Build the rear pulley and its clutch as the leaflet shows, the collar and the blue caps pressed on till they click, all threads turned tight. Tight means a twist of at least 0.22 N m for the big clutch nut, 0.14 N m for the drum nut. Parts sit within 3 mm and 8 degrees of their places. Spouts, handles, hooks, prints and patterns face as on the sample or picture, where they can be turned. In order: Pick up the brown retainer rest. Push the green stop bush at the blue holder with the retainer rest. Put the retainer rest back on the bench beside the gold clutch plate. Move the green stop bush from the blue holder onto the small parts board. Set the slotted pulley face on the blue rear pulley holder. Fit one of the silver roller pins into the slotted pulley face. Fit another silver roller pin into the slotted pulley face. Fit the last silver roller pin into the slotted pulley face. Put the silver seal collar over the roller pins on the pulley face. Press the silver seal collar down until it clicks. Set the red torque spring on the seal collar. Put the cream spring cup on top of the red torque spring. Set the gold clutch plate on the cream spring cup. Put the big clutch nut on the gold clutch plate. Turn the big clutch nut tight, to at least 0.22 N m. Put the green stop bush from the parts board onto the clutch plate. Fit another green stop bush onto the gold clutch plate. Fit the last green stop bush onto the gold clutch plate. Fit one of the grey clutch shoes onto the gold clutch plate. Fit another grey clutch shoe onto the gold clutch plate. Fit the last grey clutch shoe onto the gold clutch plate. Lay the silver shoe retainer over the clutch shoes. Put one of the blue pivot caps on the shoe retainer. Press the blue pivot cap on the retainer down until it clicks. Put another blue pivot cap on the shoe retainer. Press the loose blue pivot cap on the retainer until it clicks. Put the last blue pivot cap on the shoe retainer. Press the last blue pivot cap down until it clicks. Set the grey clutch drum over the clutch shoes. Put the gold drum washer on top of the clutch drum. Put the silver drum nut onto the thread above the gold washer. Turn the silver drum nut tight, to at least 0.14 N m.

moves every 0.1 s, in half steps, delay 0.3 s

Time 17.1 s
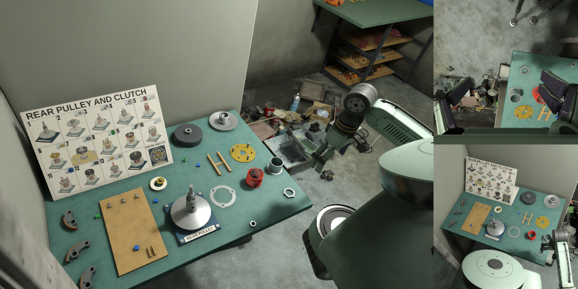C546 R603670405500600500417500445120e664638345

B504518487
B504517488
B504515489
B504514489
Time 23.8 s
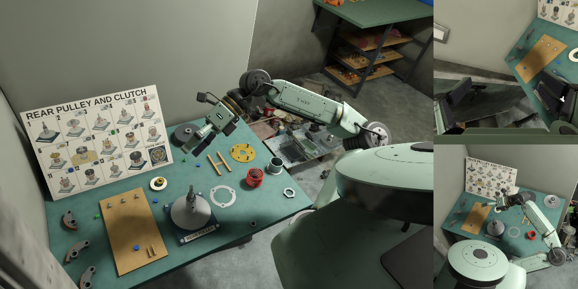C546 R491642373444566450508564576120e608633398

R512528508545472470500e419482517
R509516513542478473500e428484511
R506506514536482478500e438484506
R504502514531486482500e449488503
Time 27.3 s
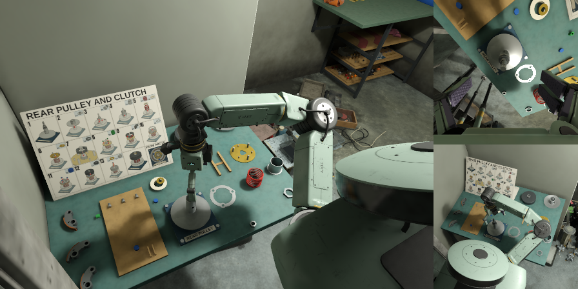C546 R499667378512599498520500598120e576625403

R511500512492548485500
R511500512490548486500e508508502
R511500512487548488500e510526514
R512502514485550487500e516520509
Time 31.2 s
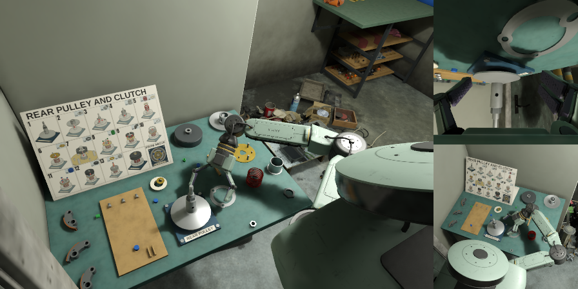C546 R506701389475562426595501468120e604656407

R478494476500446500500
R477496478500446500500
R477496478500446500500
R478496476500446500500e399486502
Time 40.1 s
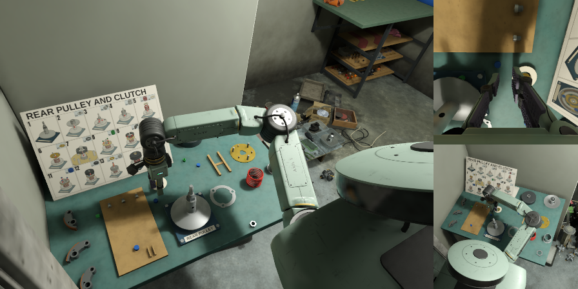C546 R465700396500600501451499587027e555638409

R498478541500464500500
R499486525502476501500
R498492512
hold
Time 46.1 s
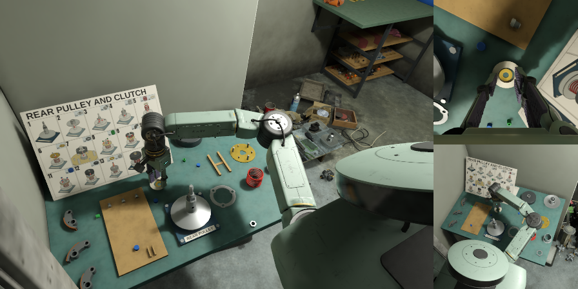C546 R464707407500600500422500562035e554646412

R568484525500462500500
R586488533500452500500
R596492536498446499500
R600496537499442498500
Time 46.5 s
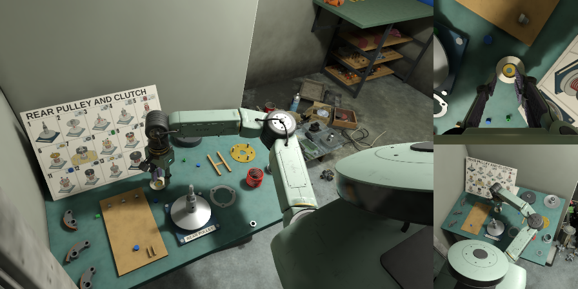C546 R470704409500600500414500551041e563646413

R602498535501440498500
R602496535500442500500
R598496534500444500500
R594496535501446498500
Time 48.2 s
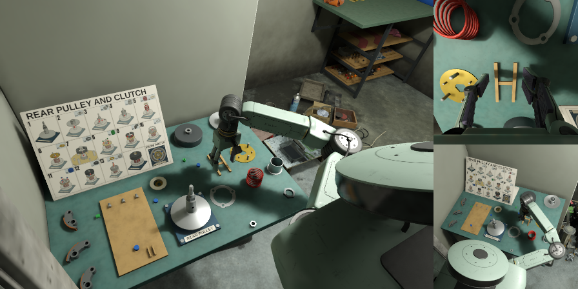C546 R521701427500600500411500454066e607654405

R499534502502502501500
R499526502
R500514500500500500500
R500506500
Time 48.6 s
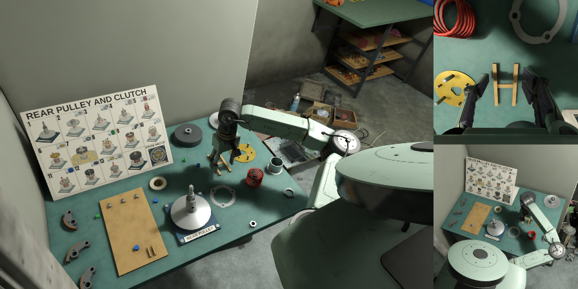C546 R521708428500600500411500455066e608657405

hold
R500500500500500500479
hold
hold
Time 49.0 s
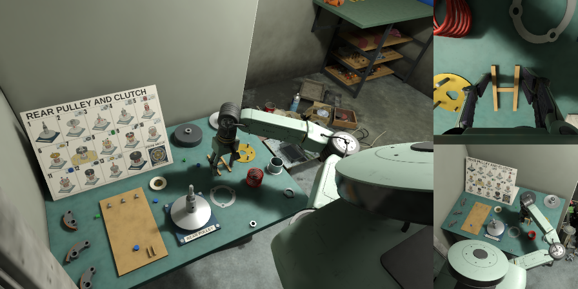C546 R521709428500600500411500455066e608658405

hold
hold
hold
hold
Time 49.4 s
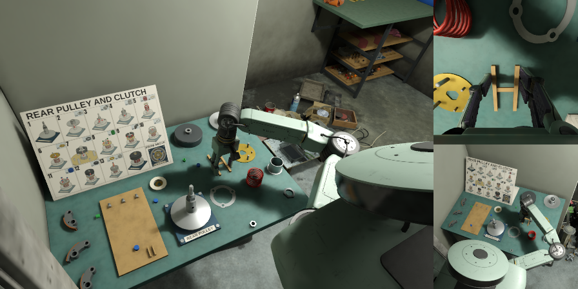C546 R521709428500600500411500455052e608658405

hold
R500500500500500500490
hold
hold
hold
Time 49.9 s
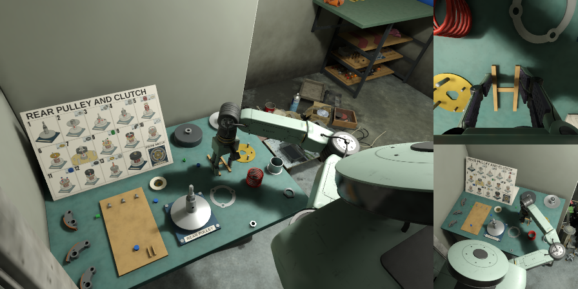C546 R521709428500600500411500455051e608658405

hold
R499490498
R496478493500504500500
R486462479500510500500
R473448465500518500500
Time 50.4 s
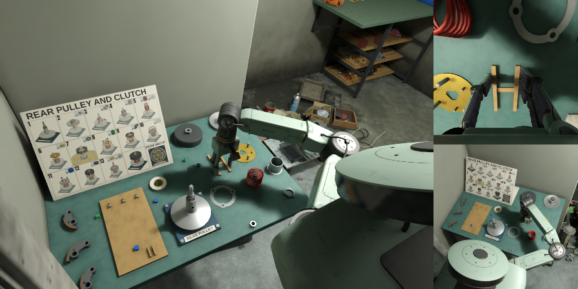C546 R521708427500600500411500455051e608657405

R463438449499524498500
R457436437498528499500
R452434431498532499500
R454434432496532499500
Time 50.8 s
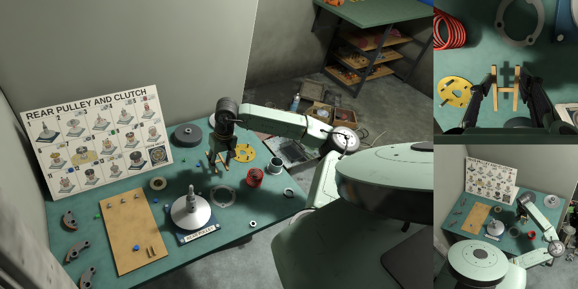C546 R515698420501600500406501466051e603650406

R455436434496532501500
R453436433498532501500
R452434431498532499500
R452436431498532499500e445456494
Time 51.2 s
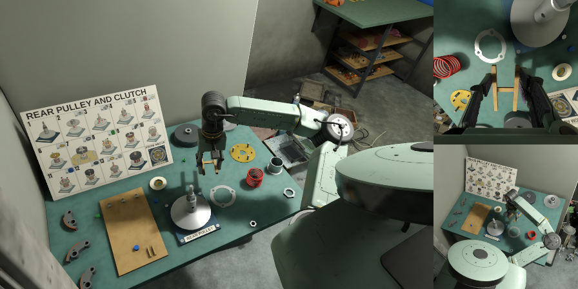C546 R505683405501600499400501490051e594638406

R452442431498534501500e444472499
R451450428498536501500e437482502
R448468425498536501500e430490504
R442480417498538501500e421500505
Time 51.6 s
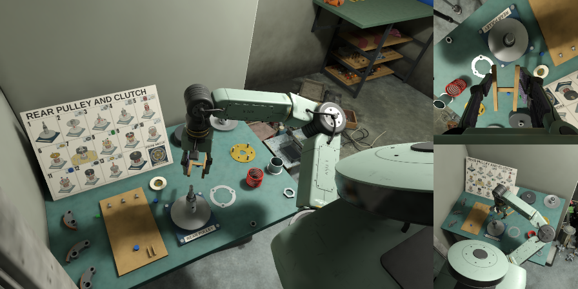C546 R494669389500600497401500516051e581628405

R442492415498540501500e417504504
R444502418498540501500e423500497
R449520428497536503500e429512501
R457544441498530501500e440524505
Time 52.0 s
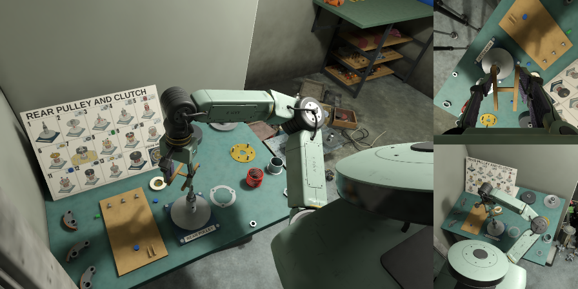C546 R482664372499600496410500543051e564627405

R468572455498522501500e458528506
R477588466499518502500e464546514
R480596469499516502500e463564520
R480596471499514502500e467552513
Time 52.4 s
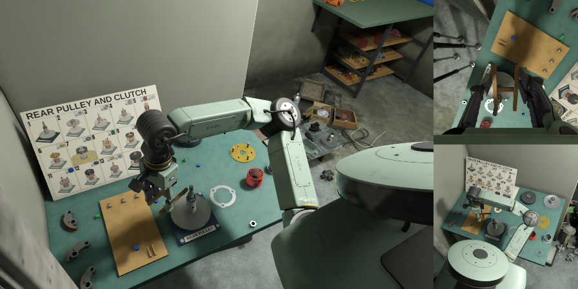C546 R473673358497600496422501562051e551630405

R481596473499512502500
R486582477499510502500
R490560484499508502500
R494536492
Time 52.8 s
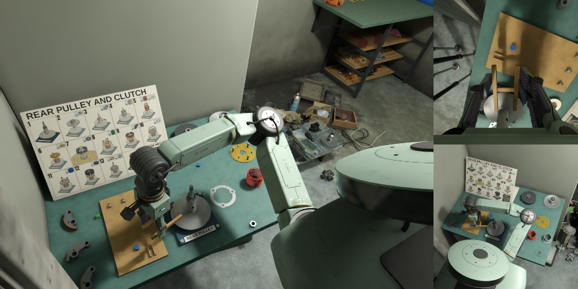C546 R468694351496600496429500571051e543642408

R499516498
hold
hold
hold
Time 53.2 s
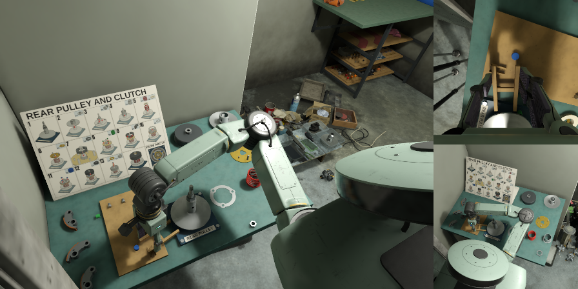C546 R467704349495600496432500573051e540645408

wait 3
R501490498500498500500
R504482495500492500500
R509486490500486500500
R512496487498482499500
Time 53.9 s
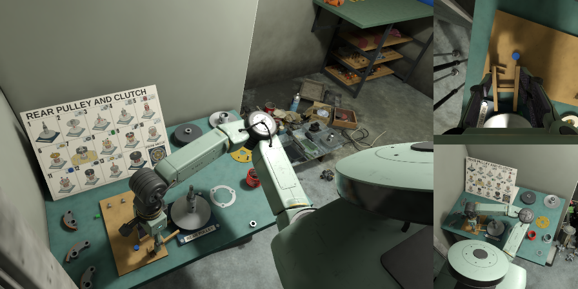C546 R467704349495600496432500573051e541644408

R510508488498484499500
R506516494500488500500
R503512497500492500500
hold
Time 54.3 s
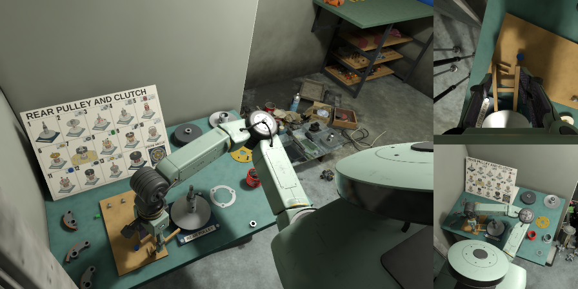C546 R469701347496600495424500565051e541645408

hold
hold
hold
hold
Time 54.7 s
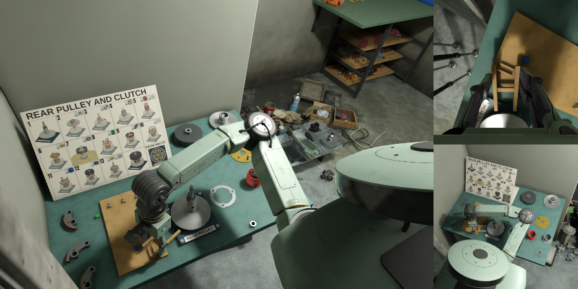C546 R469703346496600494421500562051e541646409

R502504499
R502508499
R502506501
R503504505
R507502511
R512500514
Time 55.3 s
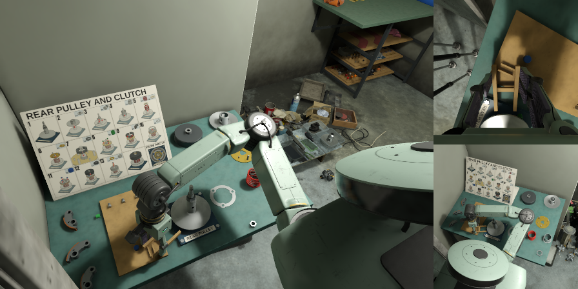C546 R470704346496600494421500562051e541646409

R515500519
R515500519
R514500517
R512500514
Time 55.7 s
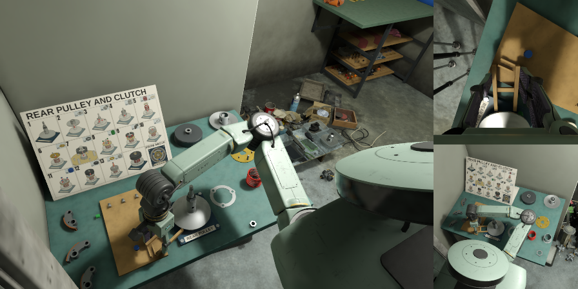C546 R472705349496600494421500562051e545647410

R507500511
R500500508
R494500506
R491500508
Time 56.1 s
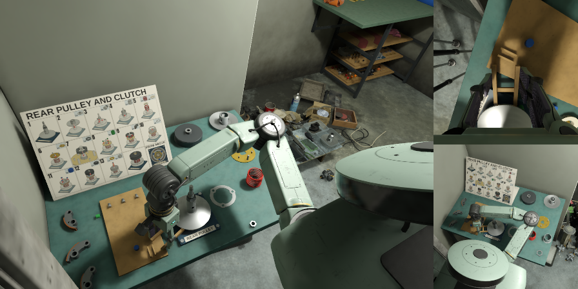C546 R475705352496600494421500562051e549648411

R489500509
R486500510
R484500512
R484500512
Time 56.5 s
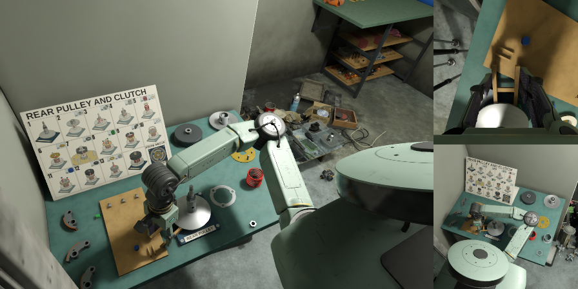C546 R473705354496600494421500562051e548648411

R489500509
R492500506
hold
R499500496
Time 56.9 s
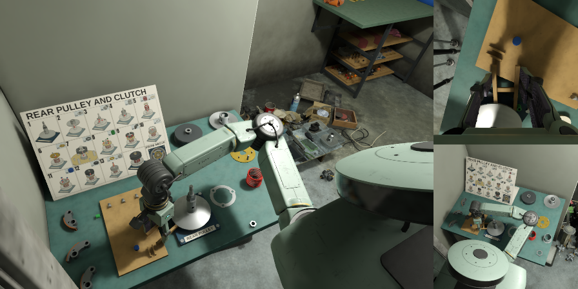C546 R470705357496600494421500562051e547648411

R495500488
R487500479
R482500476
R482500478
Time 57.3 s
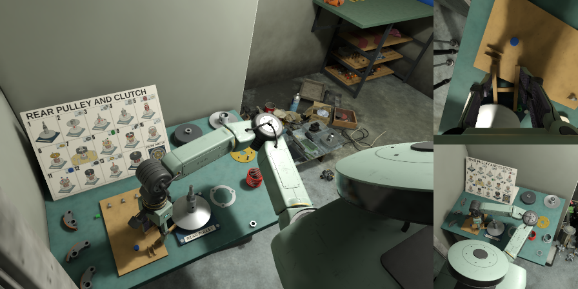C546 R469705356496600494421500562051e546648411

R486500483
R490500486
hold
hold
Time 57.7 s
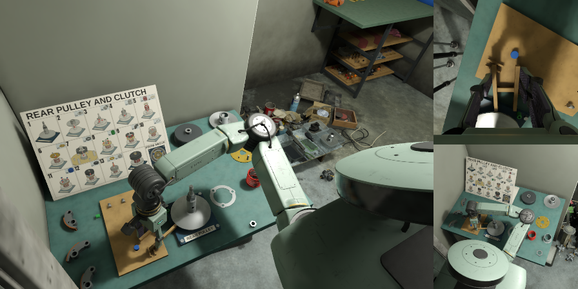C546 R465705351496600494421500562051e540647409

hold
hold
hold
hold
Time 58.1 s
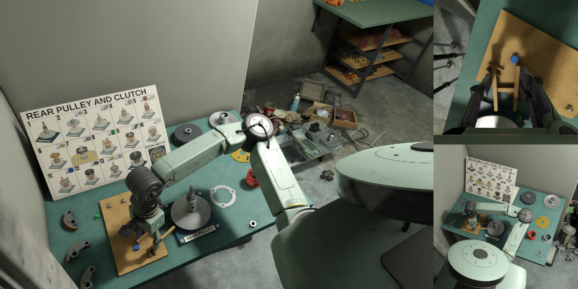C546 R465705350496600494421500562051e539647408

R501488502
R503472505500498500500
R510448514500494500500
R518428524501490498500
R523414534501486498500
R529408540502484499500
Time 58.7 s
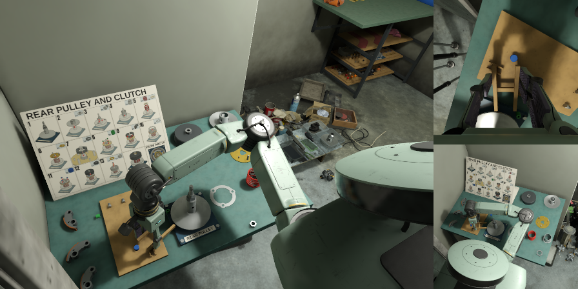C546 R465700351496600494421500561051e541645408

R536412547502480499500
R540418554501476498500
R545428564501474498500
R550442570502470499500e558490503
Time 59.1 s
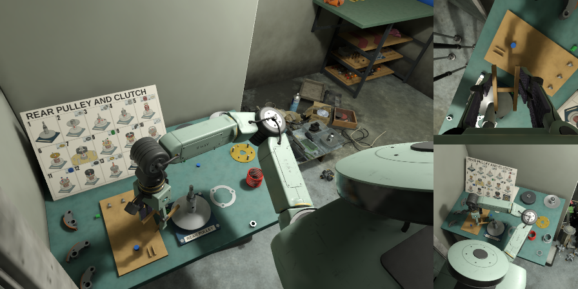C546 R471681359497600495414500552051e550639409

R556460578502468499500e568490502
R559478581503466497500e575490500
R558504578503466497500e580494497
R556528578502468499500e583500494
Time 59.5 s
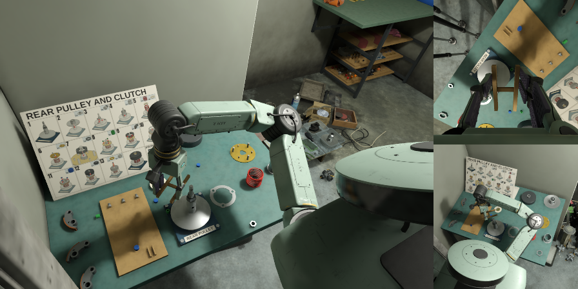C546 R482666373498600495405499532051e563637410

R554550575502468499500e578518499
R551564572502470499500e575520496
R550570570504470501500e569526494
R550568568504470501500e569516488
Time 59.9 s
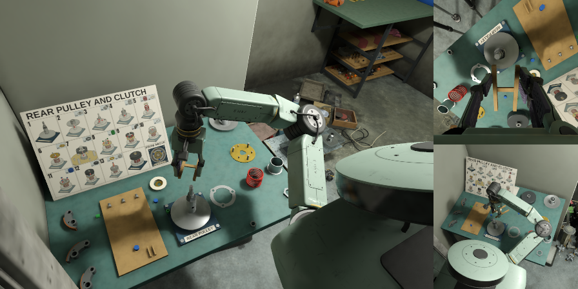C546 R494669391500600496400500508051e580638409

R550568568502472501500e562524490
R550570570502472501500
R547568567502472501500
R547566567504472501500
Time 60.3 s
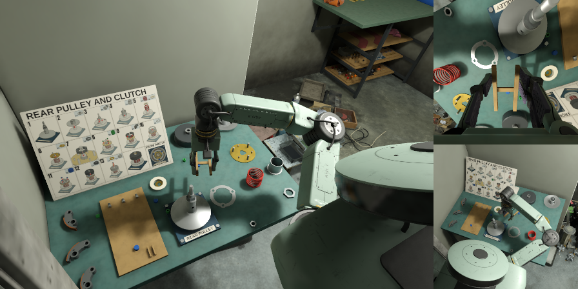C546 R506684406501600498401500485051e595643407

R544564560504474501500
R539562552502478499500
R523546534502484499500
R511530518
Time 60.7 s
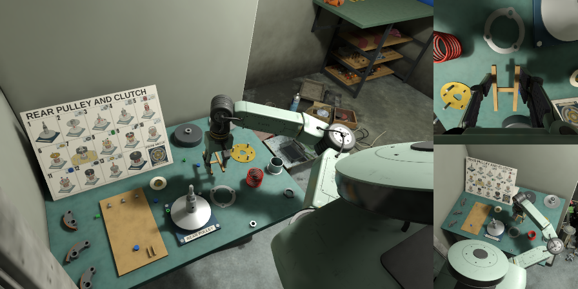C546 R516699421500600499407500464051e605656406

R505514506502498501500
R502506501
hold
hold
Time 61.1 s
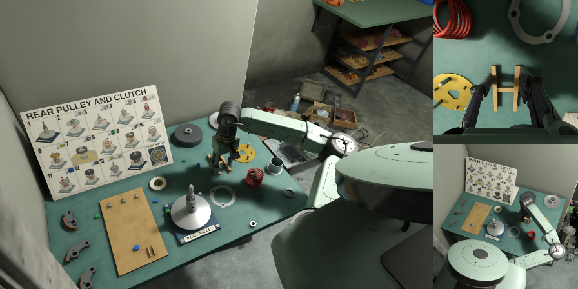C546 R521709427500600500411500455051e608660406

hold
R500498500500500500511
hold
R500500500
hold
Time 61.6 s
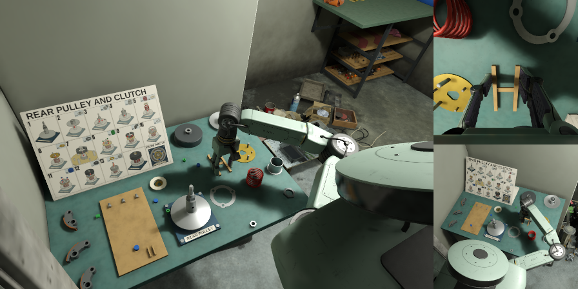C546 R521709427500600500411500455051e608660405

hold
hold
hold
hold
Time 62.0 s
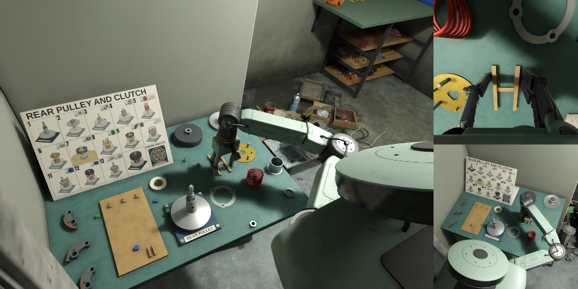C546 R521709427500600500411500455062e608660405

R497488497500502500500
R492474491500508500460
R478458476500522500460
R464446462500536500460
R451440447500548500464
R445440439498554499500
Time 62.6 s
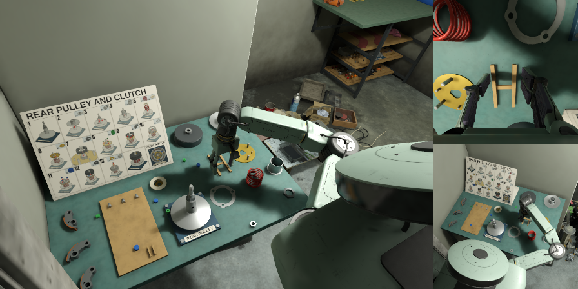C546 R519704425500600501407500463055e606657406

R443442439498558499500
R442440438500560500500
R442440438500560500500
R442440436499558502500
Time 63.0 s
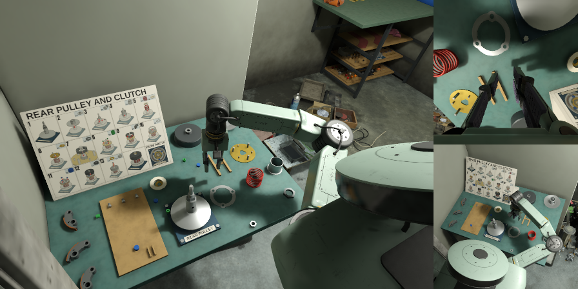C546 R507690412500600500400500502021e596645408

R442440436499560502500e440448490
R442442436500560500500e432466496
R443450441498556499500e430486504
R446464444498556501500e435484499
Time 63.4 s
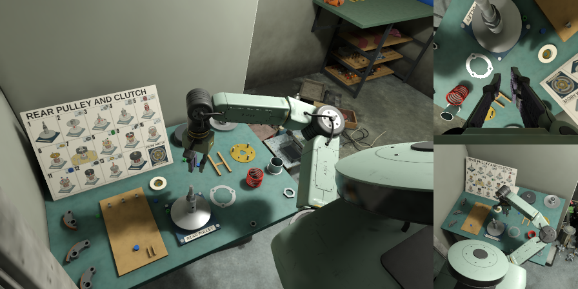C546 R494677398500600501411500546019e583631406

R456500453499548502500e446504504
R462536459500540500500e455518509
R470570468500530500500e467524511
R475590473500526500500e475530513
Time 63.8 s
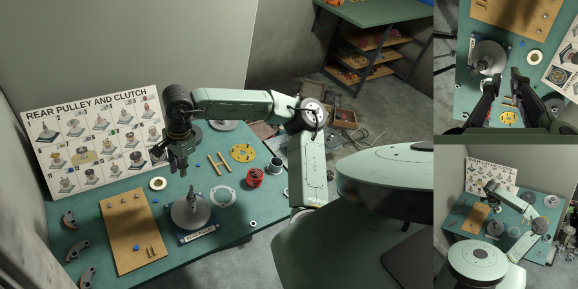C546 R482670386500600500437500577019e568629406

R479594475499524502500e471554520
R478588476499522502500e471552518
R484564485499516502500e480534511
R491538489500510500500
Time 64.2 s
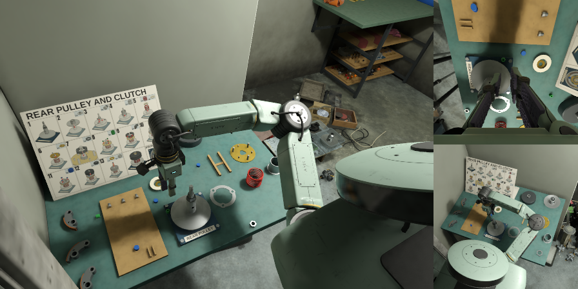C546 R476688379501600500455500589019e561637409

R495518494
hold
hold
hold
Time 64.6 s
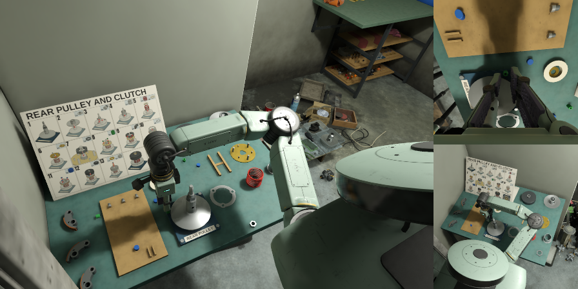C546 R474698376501600500463500593019e557641411

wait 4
R500508500
R500518500
R500528500
R501534498501500502500
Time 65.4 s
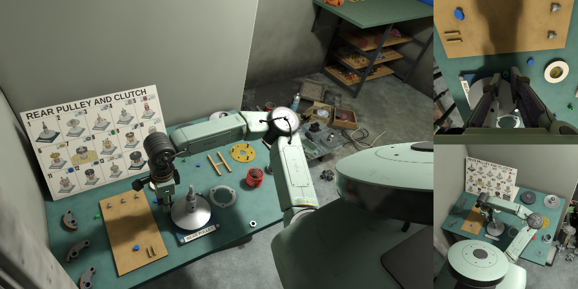C546 R474698377500600500463500593019e557642411

R501528498
R500516500
R500508500
R500502500
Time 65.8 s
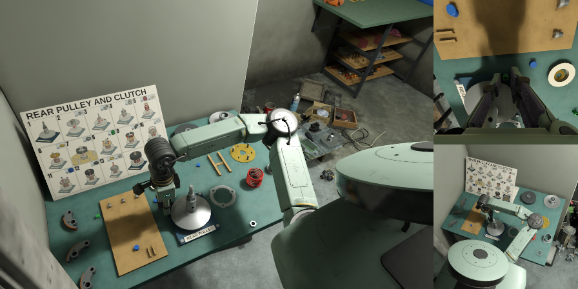C546 R474704376500600500463499593019e557644412

hold
R500500500500500500481
hold
hold
hold
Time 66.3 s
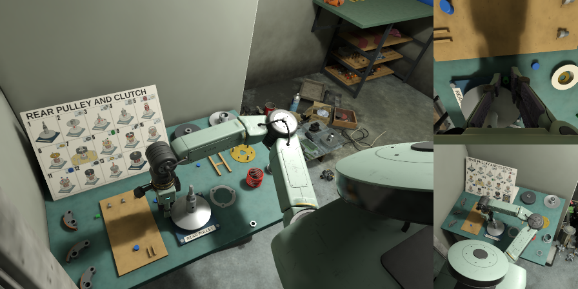C546 R474706376499600501463499593019e557645412

hold
hold
hold
hold
